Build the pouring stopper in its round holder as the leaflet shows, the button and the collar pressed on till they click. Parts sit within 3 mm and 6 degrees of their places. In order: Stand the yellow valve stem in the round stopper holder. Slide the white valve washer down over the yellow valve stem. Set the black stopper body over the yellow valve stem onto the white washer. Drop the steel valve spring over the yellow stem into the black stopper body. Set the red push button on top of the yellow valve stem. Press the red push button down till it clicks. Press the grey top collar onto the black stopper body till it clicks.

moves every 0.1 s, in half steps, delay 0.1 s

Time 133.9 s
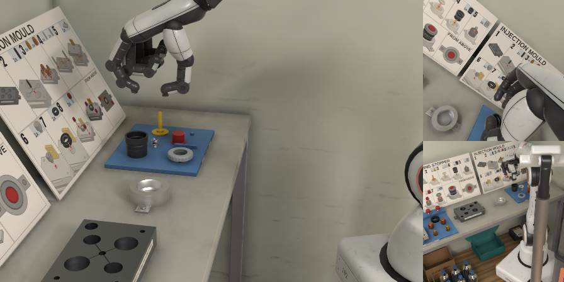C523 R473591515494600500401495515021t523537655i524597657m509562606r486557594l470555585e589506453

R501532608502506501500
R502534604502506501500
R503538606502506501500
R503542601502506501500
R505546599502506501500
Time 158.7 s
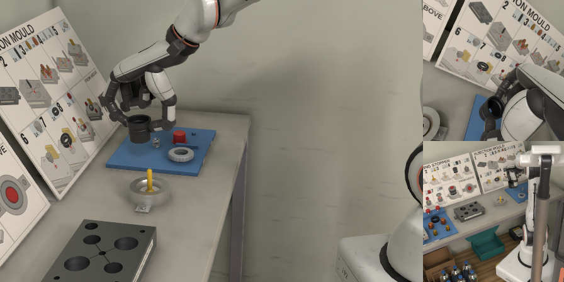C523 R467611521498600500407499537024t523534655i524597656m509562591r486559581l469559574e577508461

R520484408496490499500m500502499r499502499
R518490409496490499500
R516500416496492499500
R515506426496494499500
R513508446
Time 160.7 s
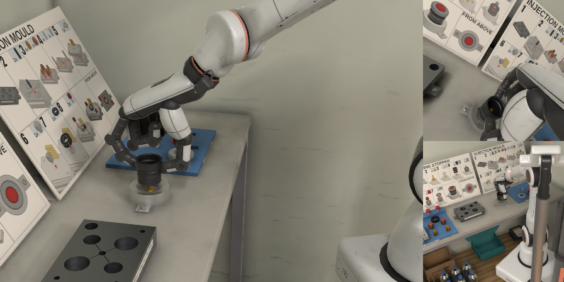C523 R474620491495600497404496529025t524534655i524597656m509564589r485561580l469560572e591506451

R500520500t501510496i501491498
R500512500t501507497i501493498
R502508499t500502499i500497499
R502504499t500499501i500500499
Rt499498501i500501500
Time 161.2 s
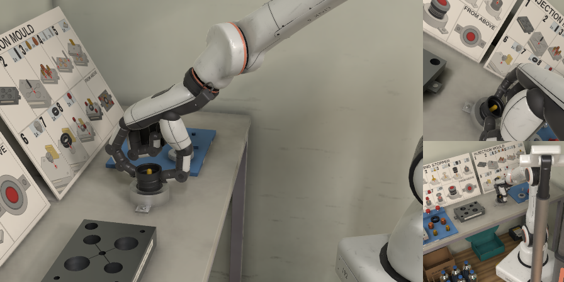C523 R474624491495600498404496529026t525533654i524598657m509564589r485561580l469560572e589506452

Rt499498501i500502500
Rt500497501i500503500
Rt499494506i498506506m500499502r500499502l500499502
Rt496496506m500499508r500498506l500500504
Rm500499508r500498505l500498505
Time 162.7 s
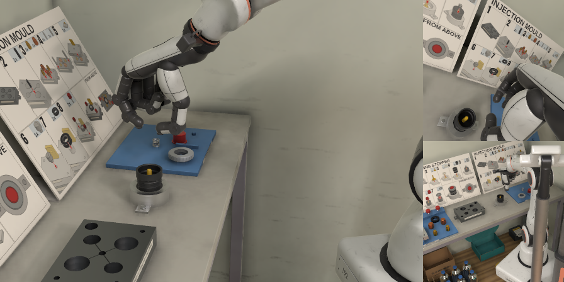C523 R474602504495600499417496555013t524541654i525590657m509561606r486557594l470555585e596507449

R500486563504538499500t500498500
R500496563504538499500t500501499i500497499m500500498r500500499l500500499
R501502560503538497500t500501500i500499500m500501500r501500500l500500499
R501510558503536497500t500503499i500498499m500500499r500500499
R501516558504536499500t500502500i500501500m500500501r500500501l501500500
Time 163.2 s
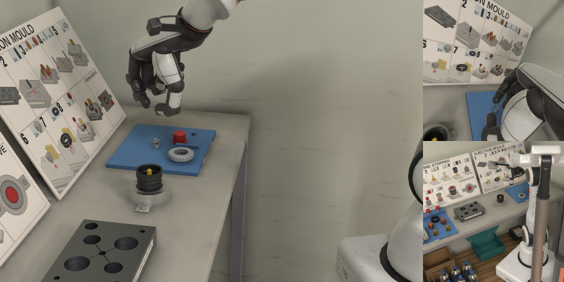C523 R474601519496600501438496578011t524542654i525589656m509562605r486557594l470555584e590506452

R501522558504538499500
R501528558504538499500t500500501
R501538558504536499500
R500548556504536499500
R500560550504534499500
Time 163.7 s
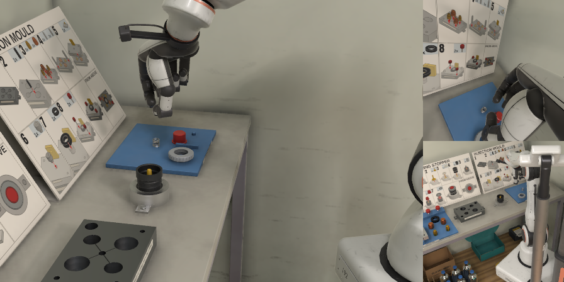C523 R474608535497600504468495595011t524544655i525589656m509561605r486557594l470555584e578508458

R501566544504530499500
R501558531504520499500
R501542516502508499500
R502520506
hold
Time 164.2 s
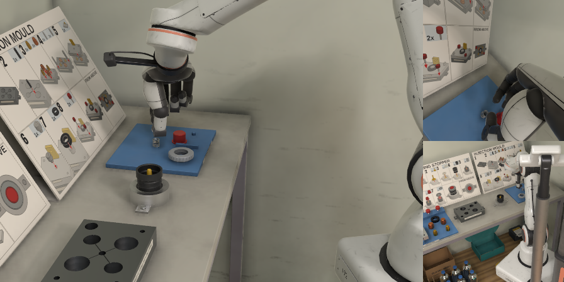C523 R474622544499600506486494599011t524544655i525589656m509561605r486557594l470555584e565512465

R501500498
R501500498
R502502499
R499510498500502500500
R499520496
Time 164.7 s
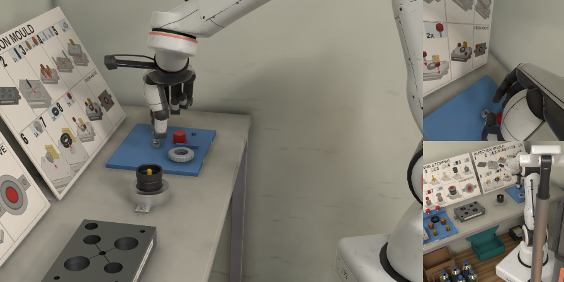C523 R474623544499600506486494599011t524544655i525589656m509561605r486557594l470555584e565512465

R499526496500500500500
R499528498
R500522500
R502516499t500503500i500498500
R502508499t500505500i500495500
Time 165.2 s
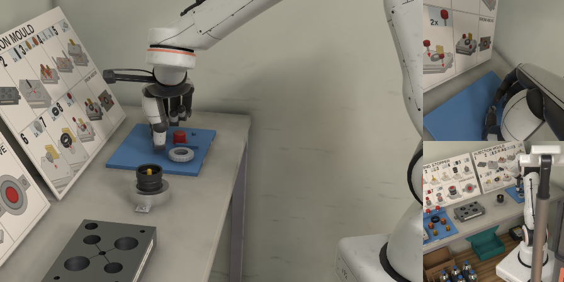C523 R474630543499600506486494599010t524544655i525589656m509561605r486557594l470555584e561513467

Rt500505500
Ri501495500
Rt500502500i501495500
Rt500502500i501495500
R501500498t500499500i500499500
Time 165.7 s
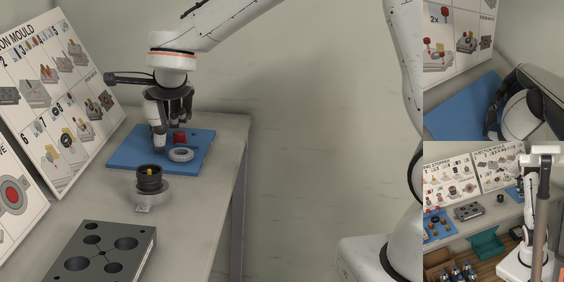C523 R474630543499600506486494599002t525549655i526583657m509561605r486557594l470555584e561514467

Rt500500499i500499499m500500499r500500499
Rt500503498i500497498m500500496r500500496l500501497
Rt501505497i501495497m500499495l501500496
Rm500500495r500500496l501501496
R502496499t501506498i501495498m500500495r500500496l501501496
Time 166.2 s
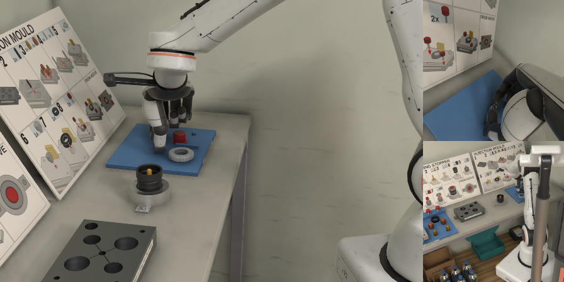C523 R474631543499600506486494599000t525550653i526581655m509561600r486557590l470556581e561514467

R502486499m500500495r500500496
R501472496m500500496r500501496l500501497
R500454479500496500500m500500496r500501496l500501497
R501444456500494500500m500500496r500501496l500501497
R502446430498490501500m500500496r499501496l500501497
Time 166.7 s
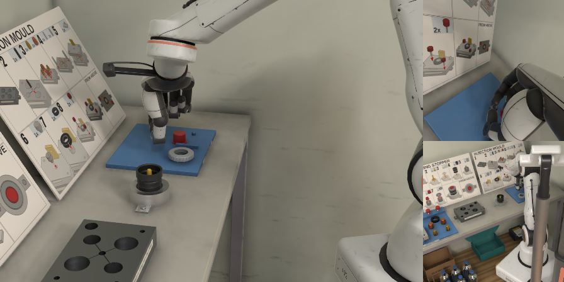C523 R474622539499600506484494599000t525550654i526581656m509561594r486558584l470558576e566511463

R500456410498486501500
R502468401498484501500m500502498r499501497l500501498
R502478397498482499500
R502488395496482499500m500502498r500502498
R501494393496482501500
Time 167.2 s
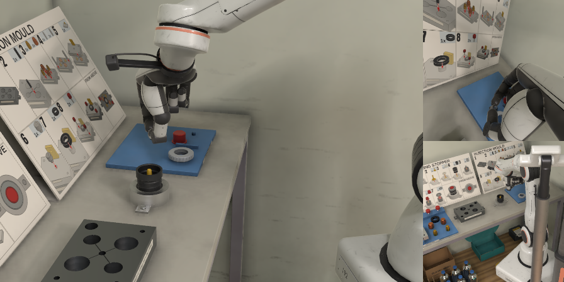C523 R474614513497600505470494595001t525550654i526581656m509563590r486559580l469559573e580507454

R501500399496486501500
R500504410496488499500
R500508431
R501510456496496499500
R500508479
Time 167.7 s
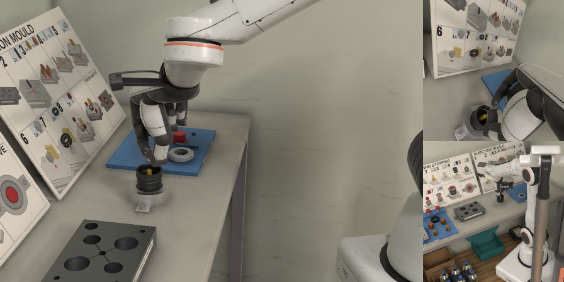C523 R475615492496600504462495592001t525550654i526581656m509564589r486560580l469559573e586507452

hold
hold
hold
R502504501
R502508501498500501500
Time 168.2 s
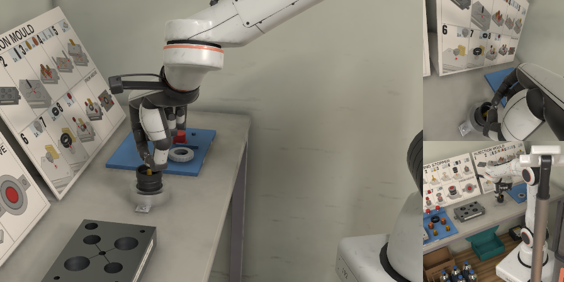C523 R475616491497600503461496592001t525550654i526581656m509564589r486560580l469559573e585507452

R502512501
R502512499498500501500
R502510499
R502508499t500504499i500496499r500501499
R501506502t500501500i500499500
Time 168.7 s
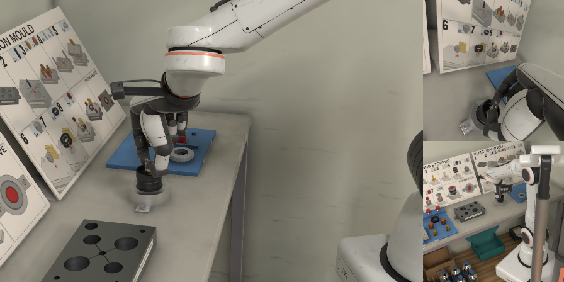C523 R475619491496600502461497592001t525550654i526581656m509564589r486560580l469559573e584507452

Rt500499500i500501500r500499500
R500500500t500499500r500499500
Rt500498500i500502500
Rt500497500i500503500
hold
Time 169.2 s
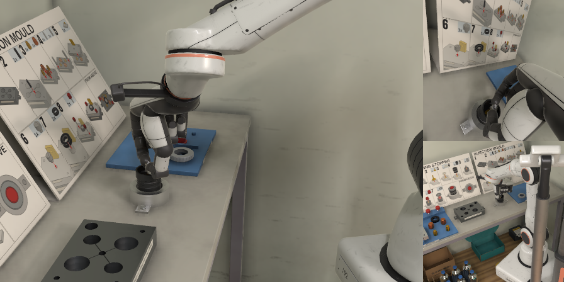C523 R475619491496600502461497592004t524548654i526583656m509564589r486560580l469559573e584507452

Rt501497500i500503500
Rt501497500
hold
Rt500496501i499504500m500500501r500500501l500500501
R503490503500498500500t499489502i498511500m500499507r500499502l501498505
R505476509500496500500t498485503i497514500m500497510r500498509l500498504
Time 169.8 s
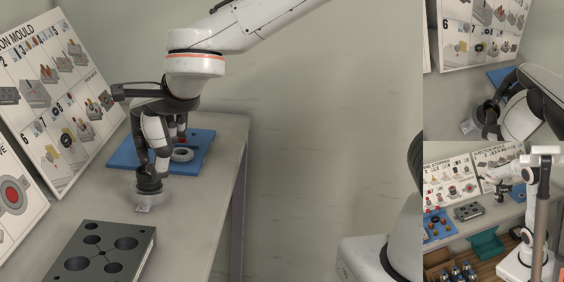C523 R475619491496600502461497592010t525545654i525588656m509564590r486560580l469559573e585507452

R506460527500492500500t499492500i499508500m500498511r500498506l501497508
R509452550502486499500t500500499i500502500m499500508r500499505
R516458575502476499500i500498500m499501506r500500503l501499506
R521468592500470500500t500503500r500500503
R522480594500468500500m500500502r500500503l501500503
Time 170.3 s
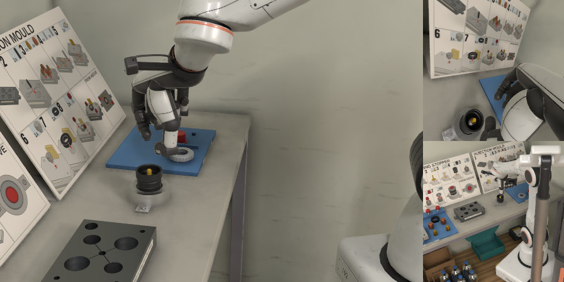C523 R477610501497600502451497587023t524536654i524597656m509562603r486557588l470555582e591506451

R519490584502470499500m500500501r500500503
R517496576504472499500r500500503
R515502571502476499500m500500501
R515506564502478501500
R515510564502478501500
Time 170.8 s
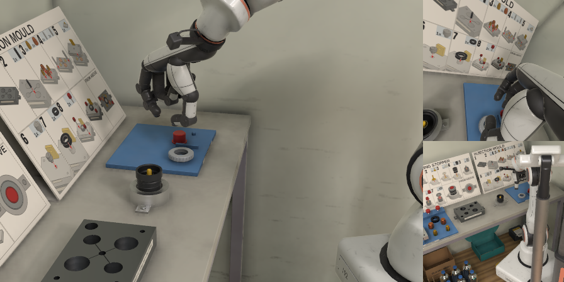C523 R481608525498600500427498569021t524537655i524597656m509562605r486557593l470555585e589506453

R515514564502478499500
R515518564502478499500
R516524566502478501500
R516536568502480501500
R514544561502482499500
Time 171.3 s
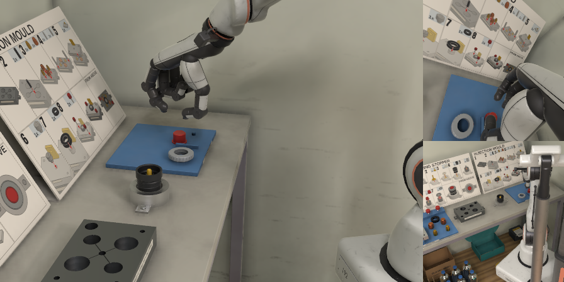C523 R484613543497600501415497552021t524537655i524597656m509562605r486557593l470555585e581508463

R508540541
R505526524502496501500
R504512507
hold
R501498496500500500500
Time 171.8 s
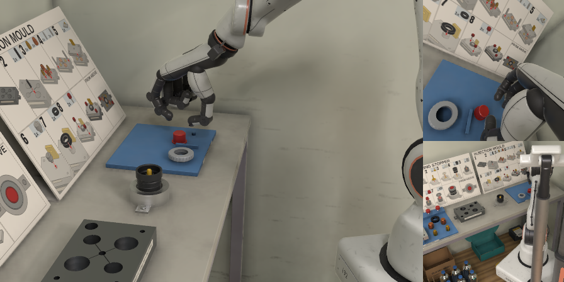C523 R486621551497600501411497546021t524537655i524597656m509562605r486557593l470555585e577510470

R499498498
hold
R499502496
R498512492
R495524491
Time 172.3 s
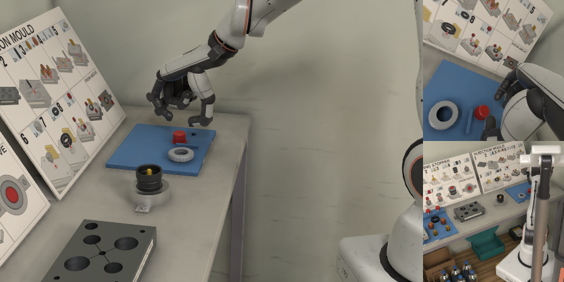C523 R486621551497600501411497546021t524537655i524597656m509562605r486557593l470555585e576510470

R496532493
R499530496
R501522498
R501514498t500504500i500496501
hold
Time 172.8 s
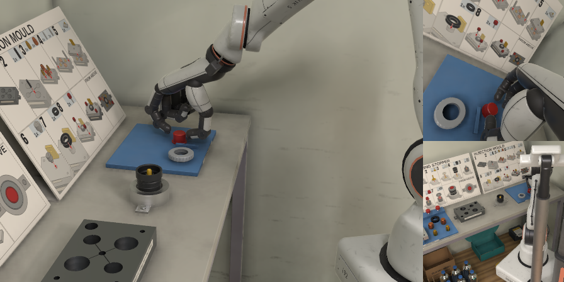C523 R485629550498600501411497546021t524537655i524597656m509562605r486557593l470555585e574511472

R500502500t500504500i500495500
R500500500i501494500
Rt501502500i501494500
Ri501495500
Rt500502500i500494500
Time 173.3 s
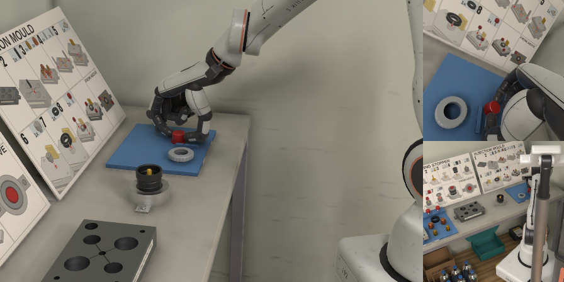C523 R485630550497600501411497546012t524542655i525589657m509562605r486557593l470555585e574511472

Rt500500499i500498498l500500499
Rt500503498i501496497m500500497r500500497l500501497
Rt500506497i501494496m500499495r500500496l501500496
Rr500500496l501501496
R502494499t501507498i501493498m500500495r500500496l501501496
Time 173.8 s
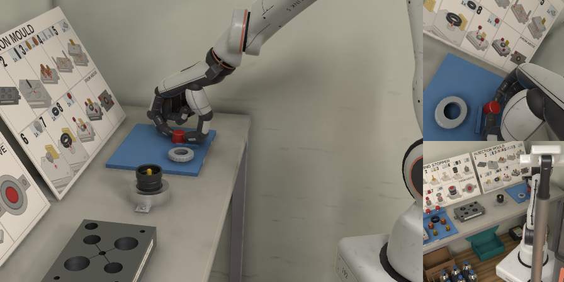C523 R485629550497600501411497546010t524543654i525587656m509561602r486557590l470556582e574511472

R502484499t501507498m500500495r499500496l501501496
R500470492i501493498r499500496
R494456475500496500500m500500496r500501496l500500497
R491450455500494500500m500500496r500501496l500500497
R486454433499490498500
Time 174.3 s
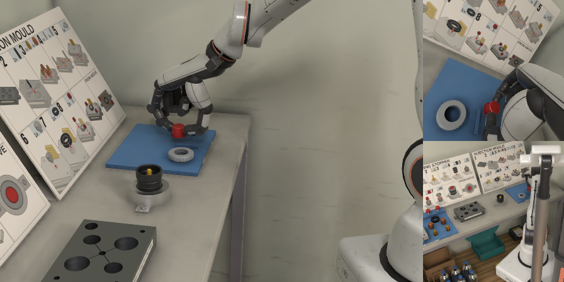C523 R484622547497600501410497544010t524543654i525587656m509561595r486558584l470557576e578509467

R482460413499488498500m500501496r499501497l500501497
R482470405499486498500
R481478401499486498500
R479484404498484499500m500502498r500502498l500502499
R479488402498484499500
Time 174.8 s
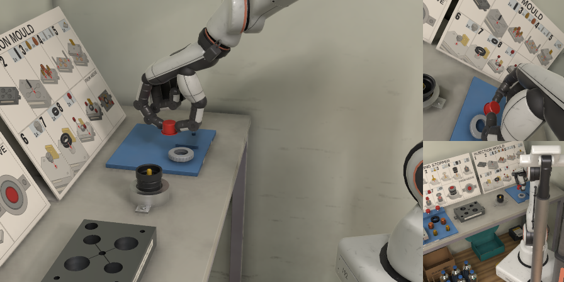C523 R480614523498600502406498534010t525543654i525587656m509562590r486559581l469558573e586507455

R479494402498486499500
R479498404498488499500
R482502412498490499500
R486508425498492499500
R488508445
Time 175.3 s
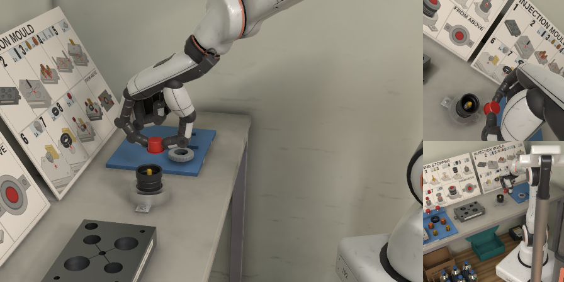C523 R475614498500600502403500523011t525543654i525587656m509564589r486560579l469560572e592506451

R492506467
R498502486498498501500
hold
R500500500
R500500500498500501500
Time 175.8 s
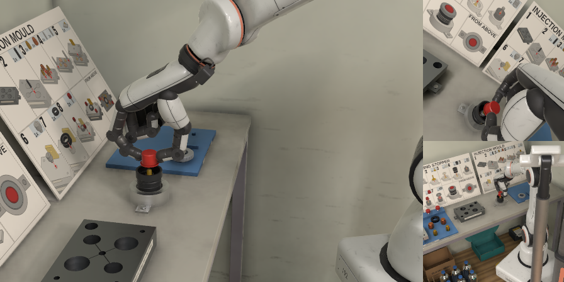C523 R474615492500600501402500521011t525543654i525587656m509564589r486560579l469560572e592506451

hold
hold
R500504500501500502500
R500508500501500504500
R501512498
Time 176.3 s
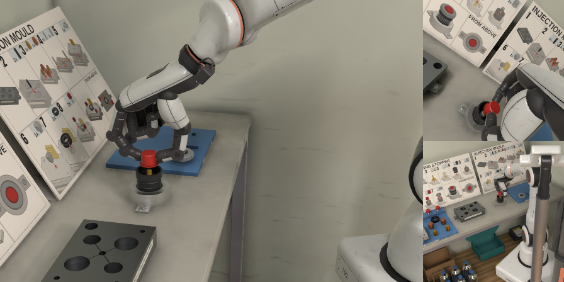C523 R474615492499600501402499521011t525543654i525587656m509564589r486560579l469560572e592506451

R501512498501500502500
R501510498
R500508500t500505498i501495498r500501500
Rt500502499i500498499
R500504500t500499500i500501500r500499500
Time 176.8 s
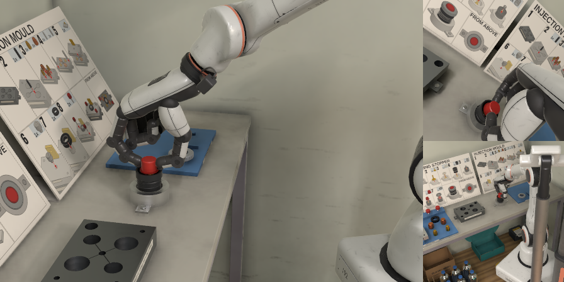C523 R474618492498600501402498521011t524543654i525587656m509564589r486560580l469560572e591506451

Rt500499500r500499500
Rt500498500i500502500
Rt500498500i500502500
Rt500495500i499506499m500499503r500500502l500499502
Rt500497500i499505500m500499508r500497504l500500504
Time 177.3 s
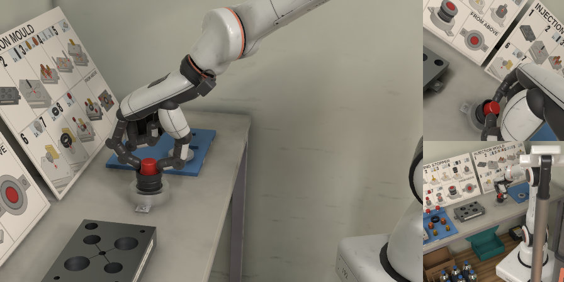C523 R474619492498600501402498521015t524540654i525589657m509564589r486560580l469560572e591506452

Rt500499500m500497511r500498508l500498505
R502496499m500498510l501497508
R502490499m500500508r500500504
R501482502m500501505r500500503l501499503
R500478500499500498500m500501503r500500503l501500502
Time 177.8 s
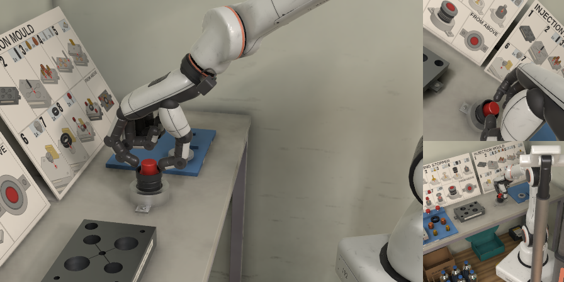C523 R474617491498600501402498521018t524538654i524594657m509561603r486557588l469556582e592506451

R502480499499500496500m500500502l501500502
R503488497499500496500r500500503
R502496499r500500503l500499502
hold
Rt500503501i500497500
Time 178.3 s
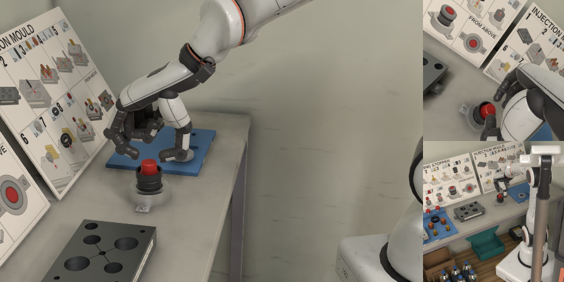C523 R474614491500600501402500521019t524538654i524594657m509561605r486557592l470556584e593506451

Rt500509501i501491500
Rt500512500i502488500
Ri501493500
Rt500507500i501494500
Rt500496499i500497498l501500499
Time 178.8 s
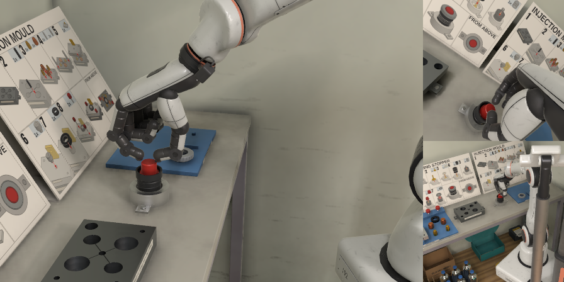C523 R474614491500600501402500521002t524550655i526584657m509561605r486557593l470555585e593506451

Rt501504496i502488494m500500497r500500497l501501497
Rt500499500i500499500m500501500r500500501l501500500
Rt500503500i500498500r499500500
Rt501511497i501493497m500500498r499500498l500500498
Rt500501500i500501500m500500501r500500501l500500501
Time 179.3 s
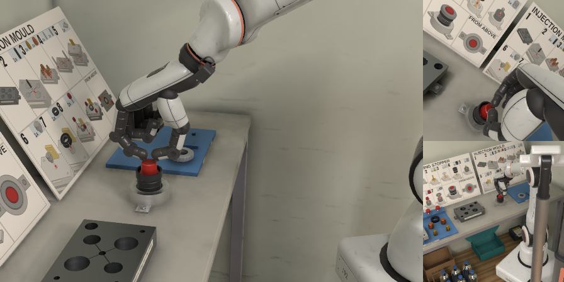C523 R474614491500600501402500521000t525551654i526579656m509562604r486557593l470555584e593506451

R500502500t499499502i499504502l500500501
R500506500t499496503
R502510499
R504514499
R504518499
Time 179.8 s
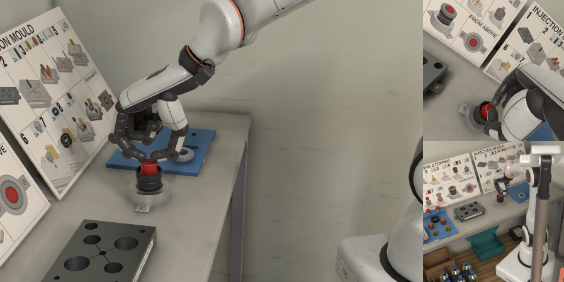C523 R474615491500600501402500521000t524553655i526580656m509562605r486557594l470555585e592506451

R504522499
R506528498t500499501
R508532498i499501502
R506532498t501501501i500501502r500500499
R506530498499498496500t501505499i500497500m500500497r500500497l500501497
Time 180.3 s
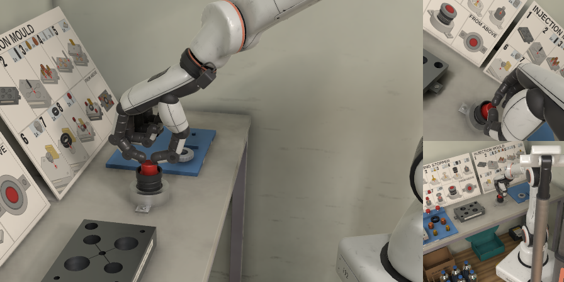C523 R474616491498600501402498521000t524552653i526580654m509562605r486557594l470555585e592506451

Rt501509497i501493498m500499495r500500496l501500496
Rt502514495i502489496r500500496l501501496
Rm500500495r500500496l501501496
Rt502509498i501495499m500500495r500500496l501501496
R503524497t501505500i500498501r500500496
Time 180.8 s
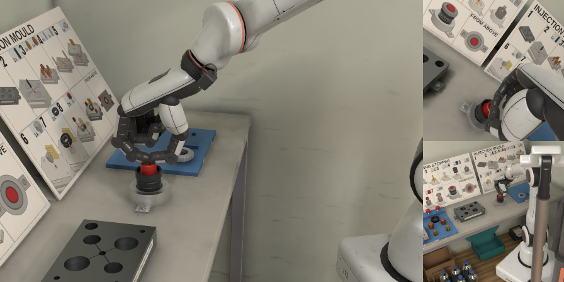C523 R475617492499600500402499521000t525558650i528574651m509562599r486557588l470557579e591506451

Rt501504501i500499502m500500496r500501496l500501497
Rt500502501i499500502m500500496r499501496l500501497
Rt500501502i499501503m500500496r499501496l500501497
Rt500499502i499502503m500500496r499501496l500501497
Rt501499503i499503504r500501498
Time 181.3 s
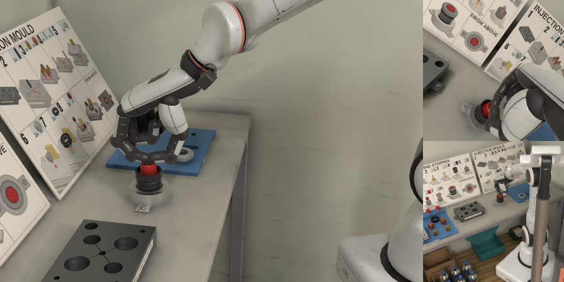C523 R474617491499600500402499521000t524559650i527575651m509562593r486558582l470558575e591506451

R504520499t500495504i498506505m500501500r500501500l500500499
R506514498t499485508i497516508m500498504r500499505l501498505
R506504498t497474510i495525510m500500508r500499506l502496506
R503492497t496475509i495527510r500499511l501498509
R507482508499502498500t496473508i495526508m499500509l500499506
